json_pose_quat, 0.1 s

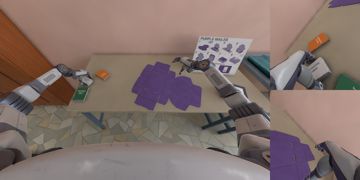R 718 -354 899, 37 17 -91, 83 39 40, 96, tips 15 -12 123, 21 106 124, 4 106 125, -13 107 122, -28 104 102. L 658 429 799, 0 0 -100, -86 51 0, 82, tips 15 2 125, 21 -95 126, 4 -95 125, -13 -96 122, -28 -97 106. Base. Head 0 54. Camera 123 0 1401, 58 0 -81, 0 -100 0
{"right": {"position": [0.718, -0.354, 0.899], "rotation": [0.110, 0.524, 0.826, 0.175], "gripper": 0.096, "thumb": [0.015, -0.012, 0.123], "index": [0.021, 0.106, 0.124], "middle": [0.004, 0.106, 0.125], "ring": [-0.013, 0.107, 0.122], "little": [-0.028, 0.104, 0.102]}, "left": {"position": [0.658, 0.429, 0.799], "rotation": [0.002, -0.494, 0.869, 0.001], "gripper": 0.082, "thumb": [0.015, 0.002, 0.125], "index": [0.021, -0.095, 0.126], "middle": [0.004, -0.095, 0.125], "ring": [-0.013, -0.096, 0.122], "little": [-0.028, -0.097, 0.106]}, "base": [0.000, 0.000, 0.000], "head": [0.000, 0.948]}

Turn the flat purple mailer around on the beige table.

{"right": {"position": [0.721, -0.355, 0.896], "rotation": [0.111, 0.524, 0.825, 0.177]}, "left": {"position": [0.658, 0.428, 0.805], "gripper": 0.084, "thumb": [0.015, 0.004, 0.125], "index": [0.021, -0.098, 0.126], "middle": [0.004, -0.098, 0.125], "ring": [-0.013, -0.099, 0.122], "little": [-0.028, -0.099, 0.105]}, "head": [-0.003, 0.947]}
